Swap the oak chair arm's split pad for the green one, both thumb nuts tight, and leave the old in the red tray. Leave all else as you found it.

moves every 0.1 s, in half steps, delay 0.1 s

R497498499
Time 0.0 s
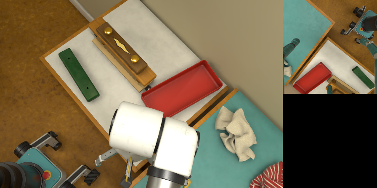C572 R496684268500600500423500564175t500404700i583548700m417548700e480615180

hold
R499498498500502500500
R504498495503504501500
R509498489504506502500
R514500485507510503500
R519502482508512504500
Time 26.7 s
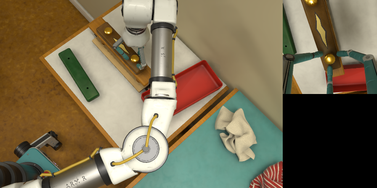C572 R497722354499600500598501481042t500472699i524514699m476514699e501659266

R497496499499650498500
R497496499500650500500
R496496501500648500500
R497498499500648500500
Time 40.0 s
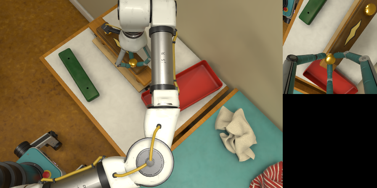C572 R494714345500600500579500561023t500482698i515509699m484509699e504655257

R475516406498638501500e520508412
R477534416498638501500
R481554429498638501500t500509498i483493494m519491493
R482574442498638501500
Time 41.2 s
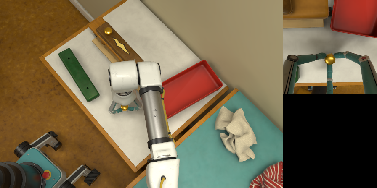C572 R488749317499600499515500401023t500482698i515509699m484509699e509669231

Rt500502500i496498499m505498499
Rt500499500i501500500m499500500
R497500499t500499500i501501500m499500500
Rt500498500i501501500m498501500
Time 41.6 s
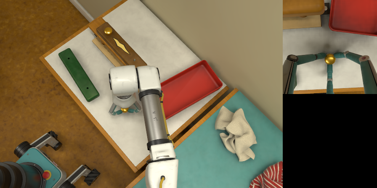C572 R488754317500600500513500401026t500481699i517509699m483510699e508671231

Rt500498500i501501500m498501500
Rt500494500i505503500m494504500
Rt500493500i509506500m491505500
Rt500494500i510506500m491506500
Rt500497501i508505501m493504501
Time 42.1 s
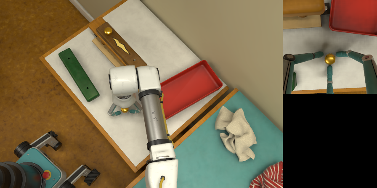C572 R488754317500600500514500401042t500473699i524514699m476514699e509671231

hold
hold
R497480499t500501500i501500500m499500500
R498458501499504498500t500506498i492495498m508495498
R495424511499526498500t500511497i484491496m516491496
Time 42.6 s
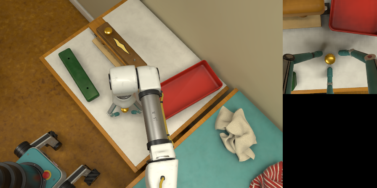C572 R488753317500600500514500401050t500471700i529517700m472516700e509671231

R492398520500552500500t500497501i499499501m501500501
R488384532500584500500t500493502e500454529
R487384538500608500500e497452538
R485388546500622500500e495454547
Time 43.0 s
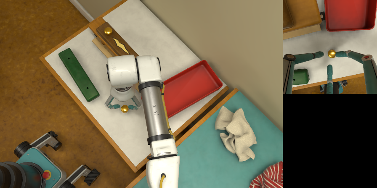C572 R487739319500600500489500401041t500472700i523513699m477513699e509666233

R484392552500628500500e491454554
R481404561500628500500e488458564
R477416573500628500500e482458577
R472436591500628500500
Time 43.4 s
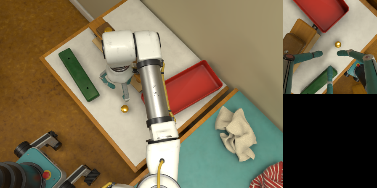C572 R485722328500600500427500431045t500471700i525514700m475515700e507658242

R469456608499626498500
R466474620500622500500
R464488628500618500500
R462494630502616499500
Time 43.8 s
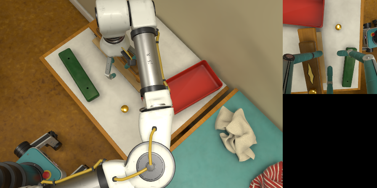C572 R481713344500600499400500496045t500471700i525514700m475515700e503652259

R463498631501614497500
R463498631501614497500
R464502626502610499500
R469514608503594498500
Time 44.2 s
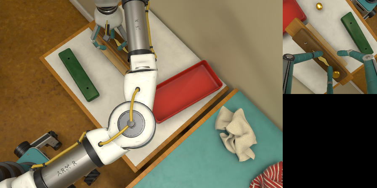C572 R476713366500600499419501558045t500471700i525514700m475515700e492651280

R476530582503572498500
R485540549503544498500
R493540522
R497536507
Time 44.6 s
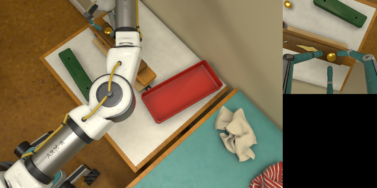C572 R472717382500600499453501588045t500471700i525514700m475515700e482652294

R497530499
R497518499
R497508499
hold
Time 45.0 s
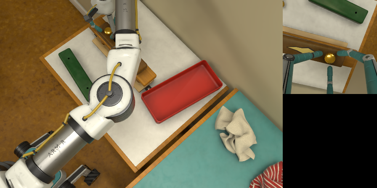C572 R472723383500600500456500590045t500471700i525514700m475515700e482655294

hold
R496500498t500506500i495498500m505497500
Rt500510498i488493497m512493497
R498502497t500519494i476486492m524486491
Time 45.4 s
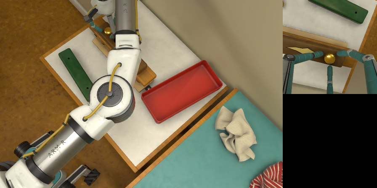C572 R472723383500600500456500590040t500475700i523513700m476514700e482655294

R498502497497492499500t500508497i488493496m516491495
R497500495497452499500t500503499i493496498m513492496
R495500496497406499500t500504499i492495497m515491496
R495500496498370501500t500506499i491493497m518492495
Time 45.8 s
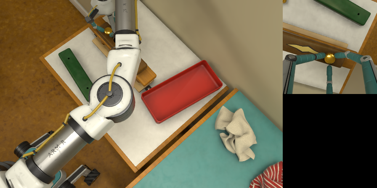C572 R472723383501600500445500583032t500480698i517511698m476511699e482655294

R498500497500354500500t500510498i487490496m515493496
R499498498500350500500t500512497i487489495m513493496
R499498498500350500500t500512496i486488494m514492495
R499498498499350498500t500513496i485486494m516491494
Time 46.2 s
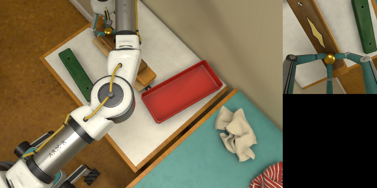C572 R472723382500600500401500517024t500482698i515512698m484508698e482656294

R499498498499350498500t500514496i484485493m517490493
R499498498499350498500i483484493m519489493
R499498498500350500500t500516495i482483492m520488492
R499498498500348500500t500517494i481482491m522488491
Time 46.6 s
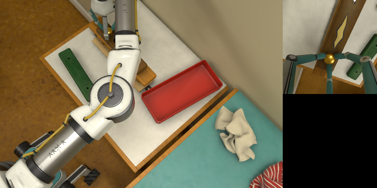C572 R472723382500600500422500437023t500482698i514511698m484508698e482656294

R499498498500348500500t500518494i480482491m523487491
R498498501500350500500t500519493i479481490m524486490
R498498501500350500500t500521493i478480489m525486489
R498498501500350500500
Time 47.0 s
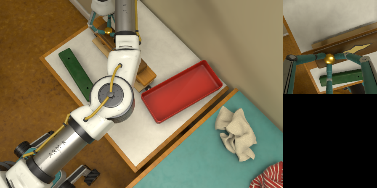C572 R472723382500600500497500400023t500482698i514511698m484507698e482657294

R497498499500348500500
R497498499500348500500
R497498499500350500500
R497498499500350500500i478479489m525485489
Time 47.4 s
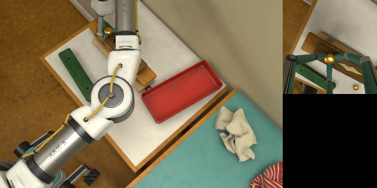C572 R472723382500600500574500433022t500482698i514511698m485507698e482657294

R497498499500350500500
R497498499500348500500
R497498499500348500500
R497498499500350500500
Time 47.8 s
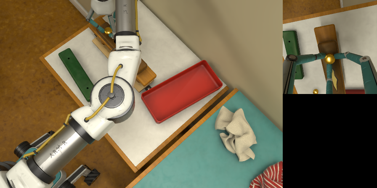C572 R472723382500600500599500512022t500481698i514510698m485507698e482657294

R497498499500350500500t500516494i483485492m518488492
R496498498500350500500t500505498i494494498m506496498
R496498498500356500500t500499500i501500500m499500500
R496498498499396498500t500499500i501500500m499501500
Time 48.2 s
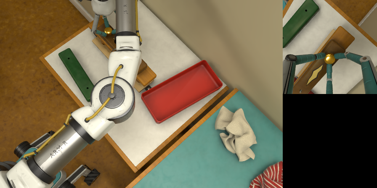C572 R472723382500600500556500583024t500481697i515511698m484507698e483657294

Rt500498500i501500500m499501500
Rt500498500i501500500m499501500
R497498499500494500500t500496500i503501500m497502500
Rt500498500
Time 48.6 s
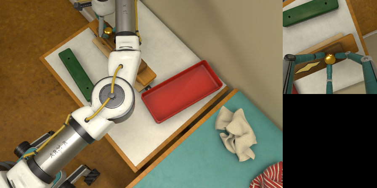C572 R472723382501600500525500597029t500478698i517513698m482509698e482657294

Ri503501500m497502500
Rt500498501i503500501m497503501
Rt500497501i503500501m497503501
Rt500497501i503500501
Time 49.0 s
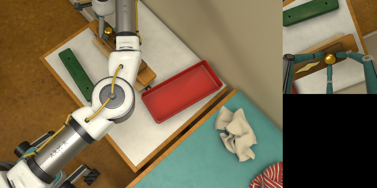C572 R472723382500600500524500597037t500475698i521514699m478512699e483657294

R497500499i503500501
hold
Ri503501500
Ri504501500
hold
Ri503501501
Rm499500500
R497500499500526500500
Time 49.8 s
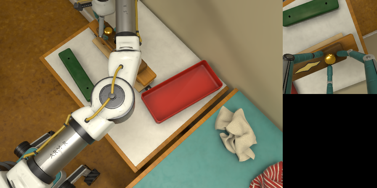C572 R472723382500600500524500597042t500473699i524514699m477513699e483657294

R497500499500570500500i501501501m499500501
R497500499500612500500
R497500499500636500500
R497500499500646500500
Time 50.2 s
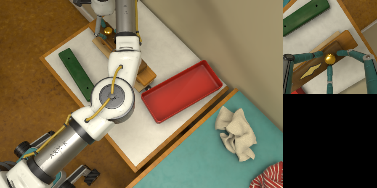C572 R472723382500600500552500586042t500473699i525513699m477514699e483657294

R497500499500650500500i499501500
R497500499500650500500m499500500
R497500499500650500500i498501500e497496502
R497500499500650500500
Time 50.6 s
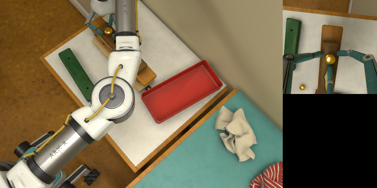C572 R472723382500600500598500519042t500473699i525514699m477514699e482657294

R497500499500650500500m498499500
R497500499500650500500
R496498501500648500500i500499500
R494498499500648500500
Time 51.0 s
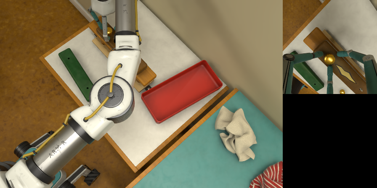C572 R472723382500600500579500439042t500473699i524515700m477514699e482656294

R494498499500648500500i496500499
R495498496500650500500m500500501
R494498495500650500500t500505499i485502497m507496498
R493498493500650500500t500511498i476502496m513492497
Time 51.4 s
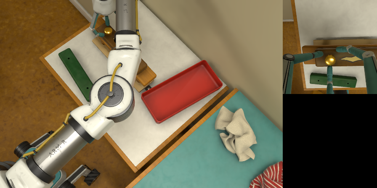C572 R472723383500600500507500400046t500473699i534504699m477514699e482656294

R490498492499650498500t500498501i491514501m497500501
R488496493497650499500t500493502i491522502m494501502
R497496499499650498500i505510502m491504502
R498498501500650500500i502504500m498502500
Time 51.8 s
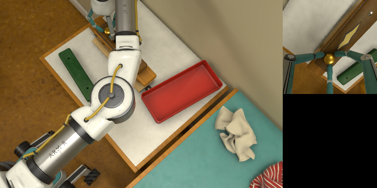C572 R472723382500600500430500429038t500474699i522511699m478513699e482656294

R498498501500648500500i501500500m499500500
R497498499500648500500
R497498499500648500500
R497498499500650500500t500506500i496497500m504497500
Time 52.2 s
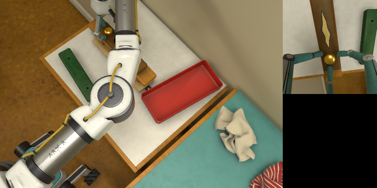C572 R472723382500600500400500506043t500472700i524514699m475514699e482656294

R497498499500650500500t500512500i491495500m509495500
R497498499500624500500t500502500i499500500m501499500
R497498499500578500500t500506498i492496498m508496498
Rt500511496i486492495m514492495
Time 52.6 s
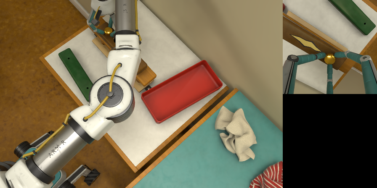C572 R472723382500600500436500577029t500480700i518511699m481511699e482656294

Rt500515495i482489494m518490494
hold
Rt500513496m514491495
R496498501500492500500
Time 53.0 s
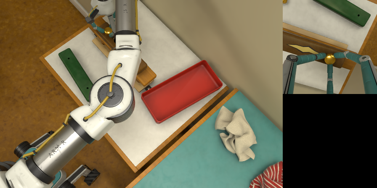C572 R472723382500600500449500586023t500482698i516509698m485509698e482656294

R496498501500452500500i484492495
R496498501500408500500
R497498499500374500500
R497498499500358500500i486489495m516494495
